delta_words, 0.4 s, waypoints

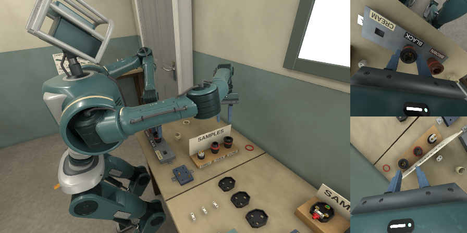R 188 426 638, -1 97 -26, -100 1 6, 38. L -134 523 692, 0 100 0, -67 1 74, 43. Base. Camera 598, -4 53 85, 100 8 0

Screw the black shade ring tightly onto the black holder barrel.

R away 1 tipaway 0 L up 1 cw 50 close 4 B500500500
